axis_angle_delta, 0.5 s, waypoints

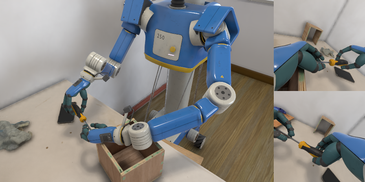R 639 -113 858, 26 18 -95, 93 -30 20, 25, tips 13 25 124, 23 65 125, 6 66 125. L 670 1 860, -28 -88 -38, -95 31 -2, 9, tips 15 -35 124, 24 -59 126, 6 -59 125. Base. Camera 1004 483 1443, -64 -49 -59, -61 79 0

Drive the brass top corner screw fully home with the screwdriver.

right position: 0.0 0.3 -0.2; rotation: 0.31 0.95 -0.02 48.2; gripper: 1.0; thumb: 0.4 2.4 -0.8; index: -0.1 -1.2 -0.4; middle: 0.0 -1.1 -0.4
left position: -0.1 -0.1 -0.7; rotation: -0.76 0.65 0.01 2.2; gripper: 0.0; thumb: 0.0 -0.6 0.0; index: 0.0 0.9 -0.1; middle: 0.0 0.5 0.0
base: 0.0 0.0 0.0
